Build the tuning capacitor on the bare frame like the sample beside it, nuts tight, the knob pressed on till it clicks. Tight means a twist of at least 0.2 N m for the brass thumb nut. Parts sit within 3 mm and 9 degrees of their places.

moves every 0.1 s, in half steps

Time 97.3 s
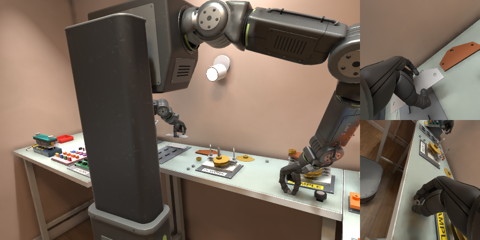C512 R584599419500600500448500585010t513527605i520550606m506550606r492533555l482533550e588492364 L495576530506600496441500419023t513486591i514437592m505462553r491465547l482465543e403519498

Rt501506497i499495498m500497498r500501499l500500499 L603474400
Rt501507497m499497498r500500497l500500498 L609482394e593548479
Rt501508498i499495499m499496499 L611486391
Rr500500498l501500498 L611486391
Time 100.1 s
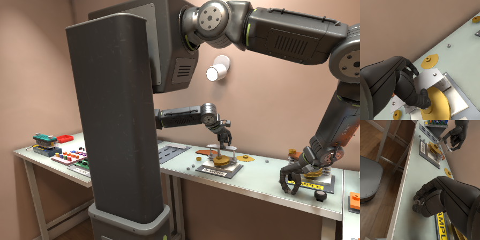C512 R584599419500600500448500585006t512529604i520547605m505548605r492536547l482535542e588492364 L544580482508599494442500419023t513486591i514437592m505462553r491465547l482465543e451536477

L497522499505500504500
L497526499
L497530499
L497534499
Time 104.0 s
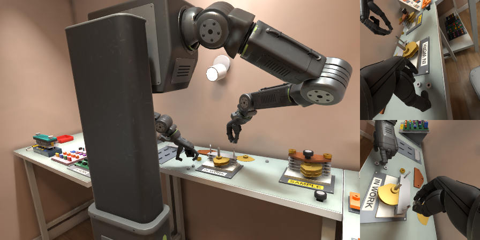C512 R551570476500600500460500591007t512528605i519547605m505548605r492536547l482535542e588507389 L499592482500600500401500511029t513489591i513432592m505463562r492466555l482467550e411517503

Lt503510511i502485511m499492525
Lt500517512i504479509m499468539
Lt499517508i506482505m500455536
Lt500512502i505494502m501459518
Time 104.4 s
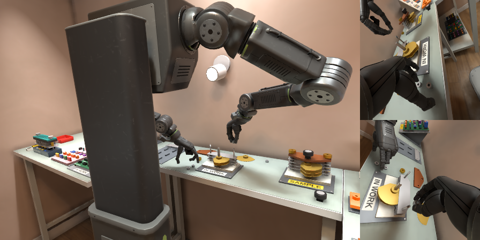C512 R551570476500600500460500591007t512528605i519547605m505548605r492536547l482535542e588507389 L499592482500600500401500511068t514505604i517410603m504438602r492466555l482467550e411517503

Lt499505500i503503502m501477505
Lt499502499i501502501m501487499
hold
hold
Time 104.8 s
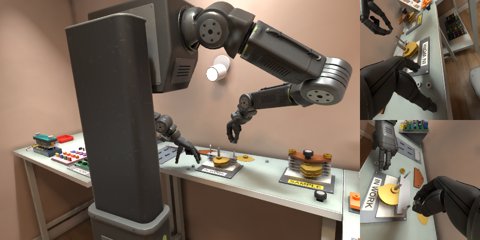C512 R551570476500600500460500591007t512528605i519547605m505548605r492536547l482535542e588507389 L499592482500600500401500511081t513510603i520411604m505412605r492466555l482467550e411517503

Lt500501500
hold
hold
R496508498 L499502498t500491501i500504501m500505500
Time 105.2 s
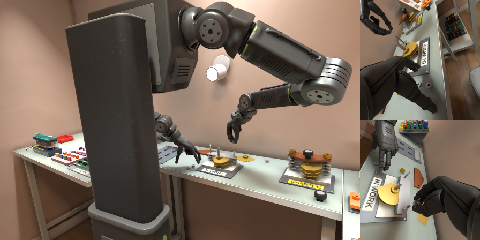C512 R551570476500600500460500591007t512528605i519547605m505548605r492536547l482535542e588507389 L499592482500600500401500511081t513511603i520410604m505410605r492466555l482467550e411517503

R495516496 L499504498t500488501i500510501m500510500
R495522496 Lt500488501i500514501m500513500
R495524496 Lt500488500i500512500m500513500
R498522497 Lt500487500i500512500m500512500
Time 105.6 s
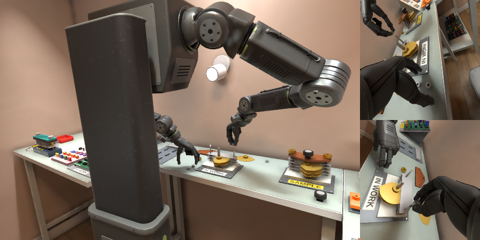C512 R550573476500600500460500591007t512528605i519547605m505548605r492536547l482535542e588508389 L499593482500600500401500511061t513497605i519424605m505423605r492466555l482467550e411518503

R498522497 Lt500488500i500512500m500512500
R499534498 Lt500487500i500512500m500512500
R499546498 Lt500499500i500502500m500503500
R497554499 Lt500494500i500501500m500502500r500500499l500500499
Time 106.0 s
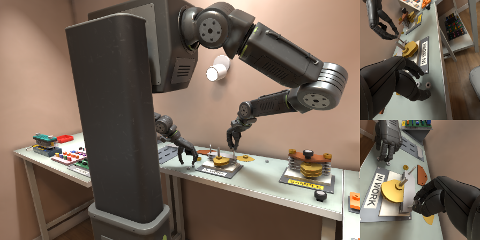C512 R550578476500600500460500591007t512528605i519547605m505548605r492536547l482535542e586511389 L499593482500600500401500511035t513484605i519437605m505436605r492466555l482467550e411518503

R497550499t500510497m501496499 Lt499500500i500502500m500502500r500500501l501500500
R499538498 Lt500496500i500505500m500505500r500500501l501500500
R499522498 Lt500497500i500505500m500505500r500500501l500500501
R499510498 Lt500495500i500502500m500501500r500500499l499500500
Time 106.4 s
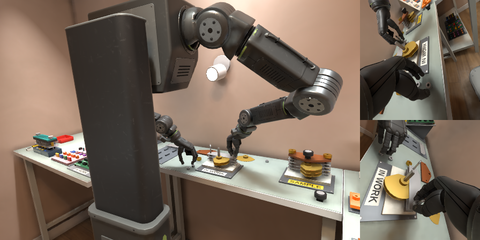C512 R550585476500600500460500591007t511529605i519547605m506549606r492536547l482535542e584514390 L499593482500600500401500511029t513482605i519440605m505440605r492466556l483467550e411518503

Lt500499500i500502500m500501500r500500499
Lm500501500
L499500498t500501500l501500500
L500508500
Rt502509497 L499516498
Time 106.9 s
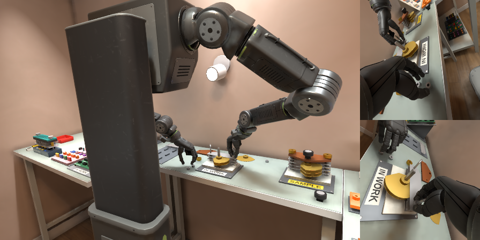C512 R550586476500600500460500591007t511529605i519547605m506549606r492536547l482535542e584514390 L499593482500600500401500511026t512480605i519442605m505441605r492467555l482467550e411518503

L499522498
L499526498
L499522498
L499520498t500497500i501503500m500502500
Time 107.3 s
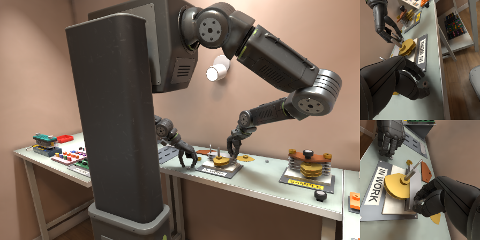C512 R550586476500600500460500591007t511528604i519547605m506549606r492536547l482535542e584514390 L499597482500600500401500511026t512480605i519442605m505441605r492467555l482467550e412519502

L499514498t500491500i501509500m500508500
L499510498t500496500i500503500m500502500
Lt501493498i499503499m500503499r500500499l500500499
Rt503510497m499495497 Lt500497500i500504500m500503500r500500501l500501500
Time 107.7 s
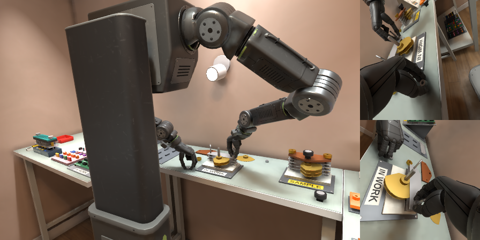C512 R550586476500600500460500591007t511528604i519547605m506549606r492536547l482535542e584514390 L499599482500600500401500511015t513474604i520447605m505445605r492467555l482467550e413520501

Lt500496500i500505500m500504500l500500501
Lm500504500r500500501l500500501
L497500499t500500499i500501500m500500499
Lt500495498i499502499m500501499r500500499l500500499
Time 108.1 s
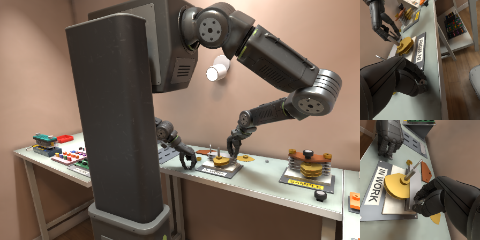C512 R550586476500600500460500591007t513528604i519547605m505548605r492536547l482535542e584514390 L500599482500600500401500511010t513472605i520450606m505449605r492467556l482467551e413520501

Lt501491497i499505498m500503499r500500497l500500498
Lt501490497m500504499l501500498
Lt501492498l501500498
Lm500504498r500500498l501500498
